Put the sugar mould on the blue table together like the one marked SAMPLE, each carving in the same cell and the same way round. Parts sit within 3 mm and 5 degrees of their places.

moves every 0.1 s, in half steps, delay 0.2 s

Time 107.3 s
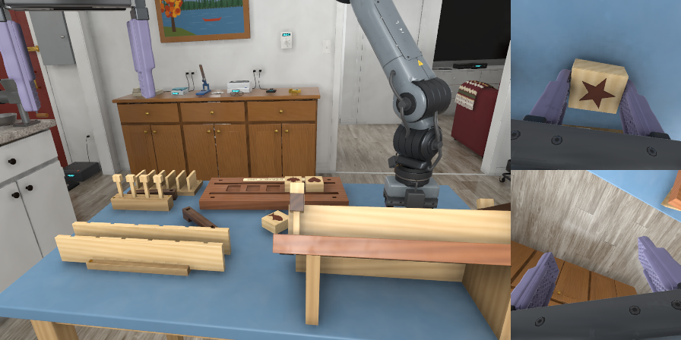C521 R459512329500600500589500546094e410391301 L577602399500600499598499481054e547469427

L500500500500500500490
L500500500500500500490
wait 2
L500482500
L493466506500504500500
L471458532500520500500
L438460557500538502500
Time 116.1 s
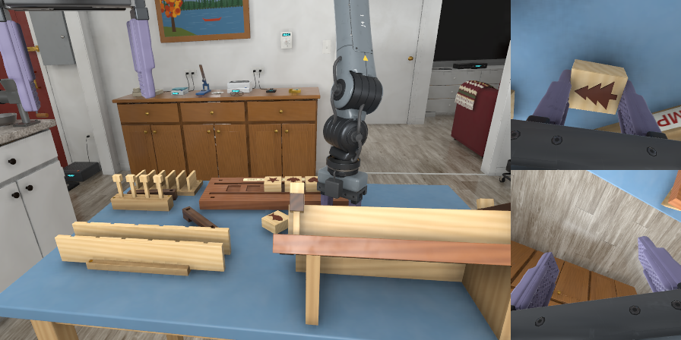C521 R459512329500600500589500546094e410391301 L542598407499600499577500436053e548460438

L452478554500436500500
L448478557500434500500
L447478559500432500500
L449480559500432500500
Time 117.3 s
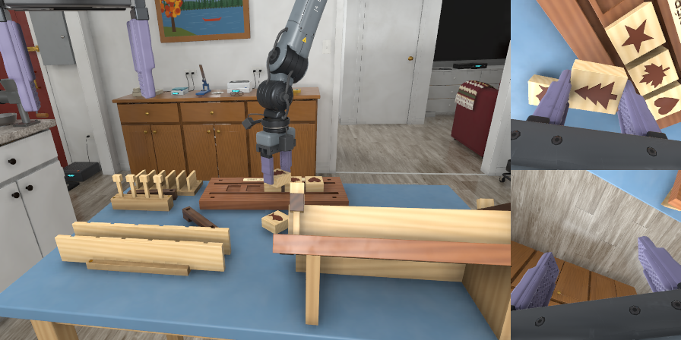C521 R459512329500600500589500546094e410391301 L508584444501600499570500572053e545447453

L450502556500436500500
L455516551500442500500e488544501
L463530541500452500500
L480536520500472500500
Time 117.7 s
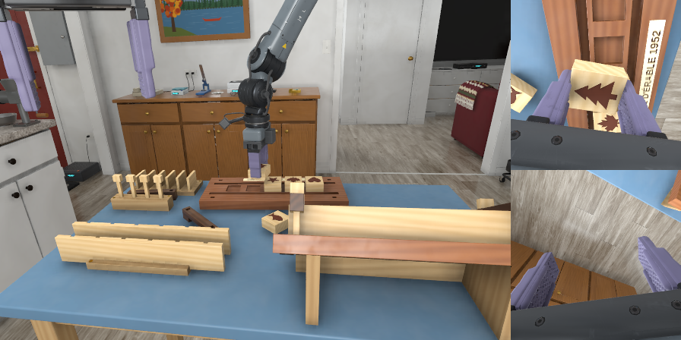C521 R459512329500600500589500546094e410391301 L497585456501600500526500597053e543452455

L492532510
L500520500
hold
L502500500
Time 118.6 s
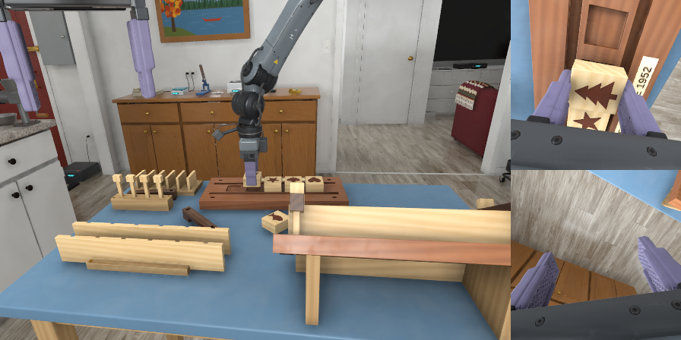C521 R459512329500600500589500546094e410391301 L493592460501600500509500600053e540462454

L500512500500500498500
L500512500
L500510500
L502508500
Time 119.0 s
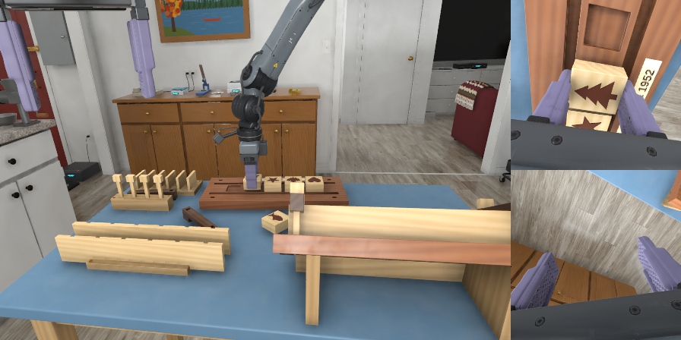C521 R459512329500600500589500546094e410391301 L493595460501600500509500600053e539464454

hold
L500502500
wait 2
L500502500500500500513
hold
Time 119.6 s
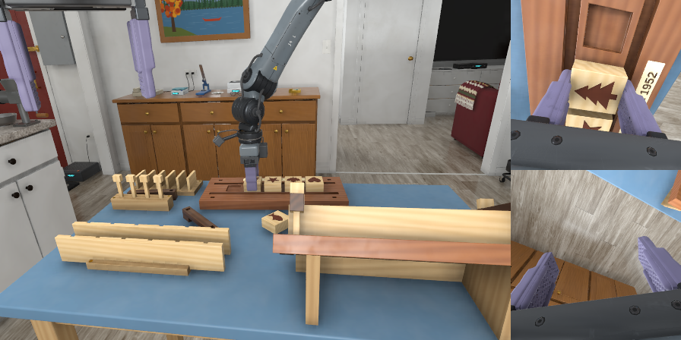C521 R459512329500600500589500546094e410391301 L493596460501600500509500600053e539465454

hold
hold
hold
hold
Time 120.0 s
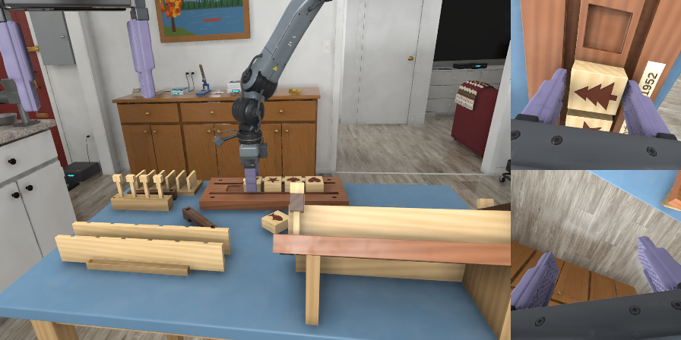C521 R459512329500600500589500547094e410391301 L493596460501600500509500600066e539466454

L500484500
L501468498500500500508
L505448486500508500500
L509440465500518500500
L523468428500536500500
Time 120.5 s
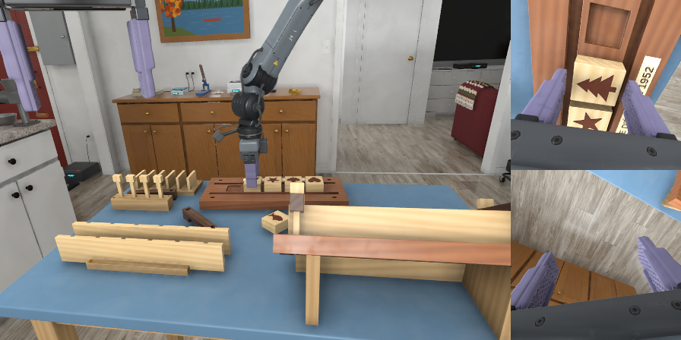C521 R459512329500600500589500546094e410391301 L494591459501600500510500600066e540463455

L533502395500554502500
L536520377500562502500
L537524379500562502500
L532528393500556502500
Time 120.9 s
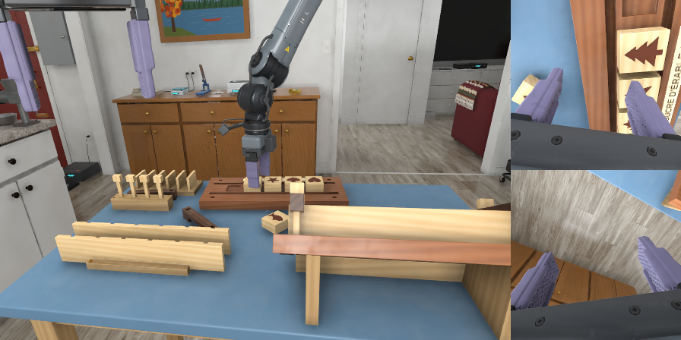C521 R459512329500600500589500546094e410391301 L499587441501600499541500591074e544454453

L528526408502548500500
L519524437502532500500e504528468
L511520464500518500500
L507512486
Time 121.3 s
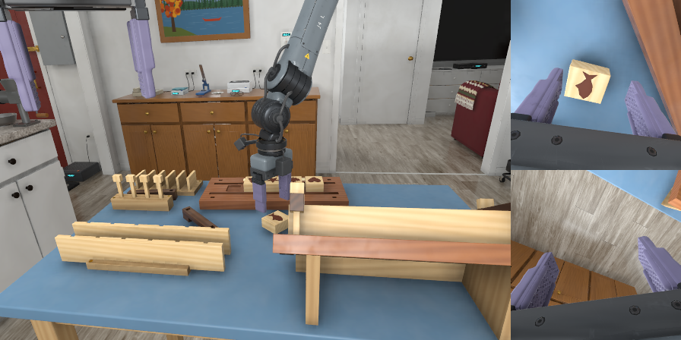C521 R459512329500600500589500547094e410391301 L507592419500600500573500568074e545459447

hold
hold
hold
L500516500
L500530500
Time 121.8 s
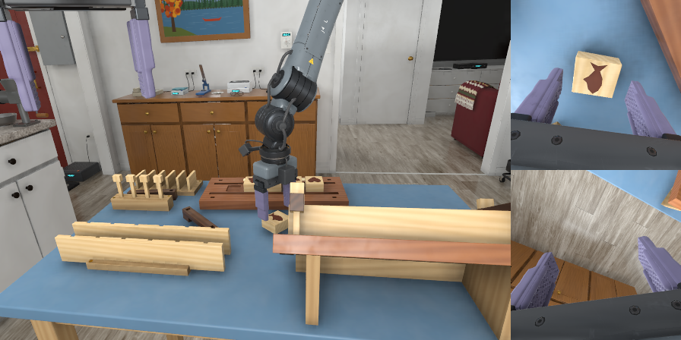C521 R459512329500600500589500547094e410391301 L508594416500600500577500564074e545462444

L498534499
L500532500500500500460
L500520500500500500460
L500508500500500500460
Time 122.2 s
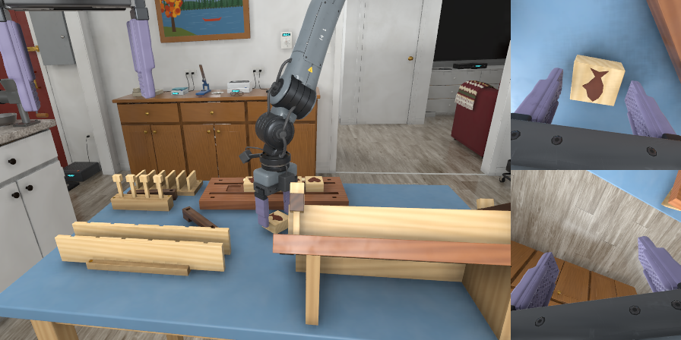C521 R459512329500600500589500546094e410391301 L508600416500600500576500564074e544466442

hold
L500500500500500500460
L500500500500500500460
L500500500500500500490
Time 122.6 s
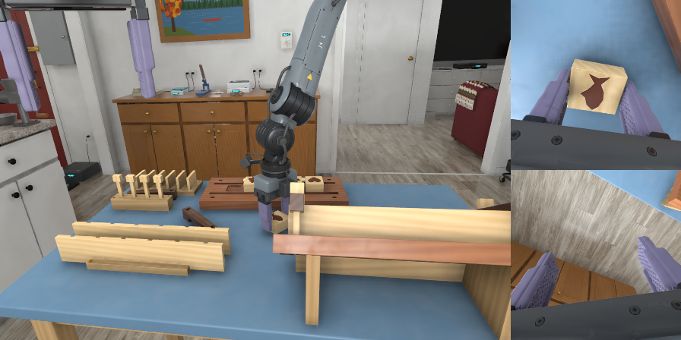C521 R459512329500600500589500546094e410391301 L508602416500600500576500564053e544468441

L500500500500500500490
L500500500500500500490
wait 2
L500488500
L497474505500498500500
L486462524500488500500
L471454549500476500500
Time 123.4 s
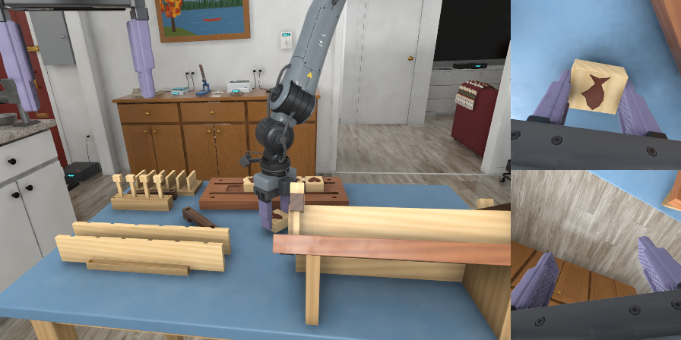C521 R459512329500600500589500546094e410391301 L507601416500600500576500565053e544467442

L455450574500464500500
L445452591500456500500
L437456601500452500500
L436464603500450500500
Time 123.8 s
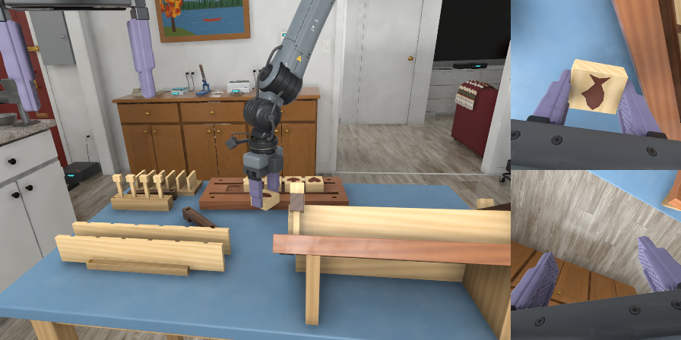C521 R459512329500600500589500546094e410391301 L500590429500600500561500579053e544460448

L436478605500448500500e482520519
L435496601500448500500
L450518579498460500500
L466534554500474500500
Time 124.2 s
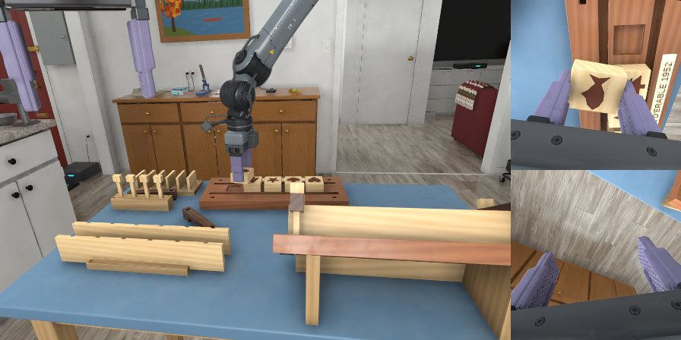C521 R459512329500600500589500546094e410391301 L485584451500600501526500597053e542459454

L484536525500488500500
L495530505500496500500
L502516500
hold
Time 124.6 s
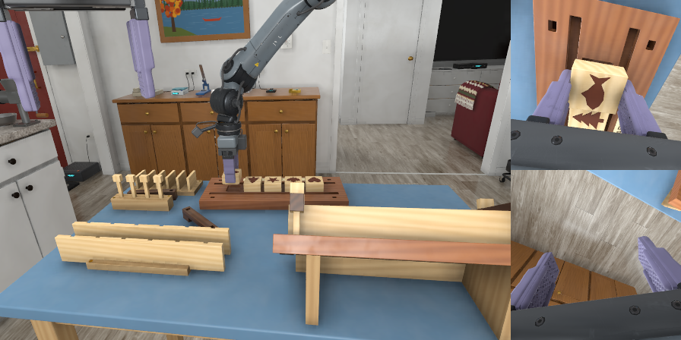C521 R459512329500600500589500546094e410391301 L478591461500600500509500600053e536469456

hold
hold
L500502500
L502506500
L502510500500500498500
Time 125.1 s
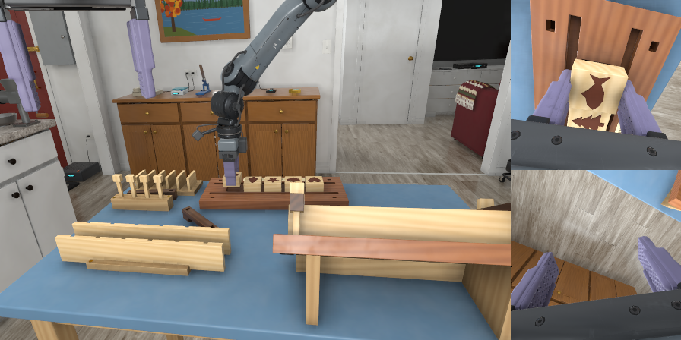C521 R459512329500600500589500546094e410391301 L479592461500600500509500600053e535470456

L502510500
L500508500
L500508500
L500510500
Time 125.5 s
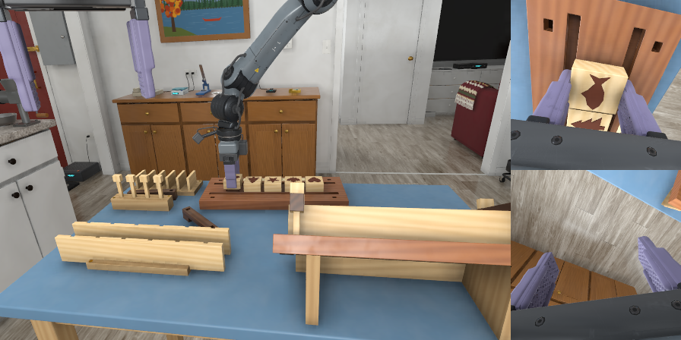C521 R459512329500600500589500546094e410391301 L479594461501600500509500600053e535471456

L500510502
L502506500
L502502500
hold
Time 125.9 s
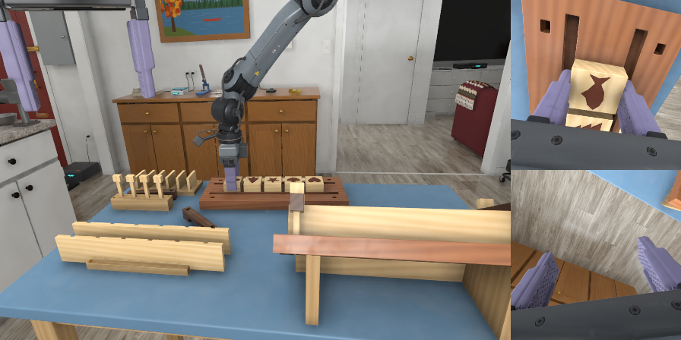C521 R459512329500600500589500546094e410391301 L479596461500600500509500600053e534473455

hold
L502500500500500500513
hold
hold
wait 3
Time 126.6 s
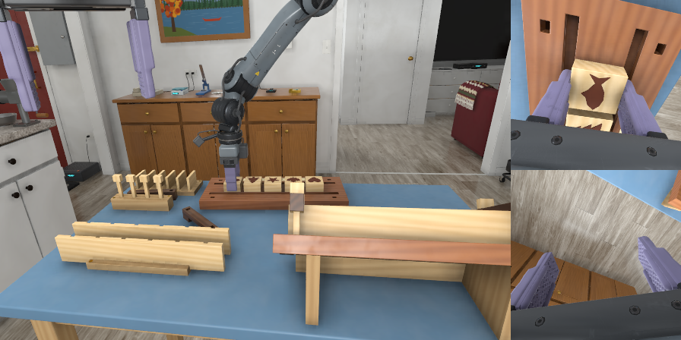C521 R459512329500600500589500546094e410391301 L479596461500600500509500600060e534473455

L498500500
hold
hold
hold
L500488500
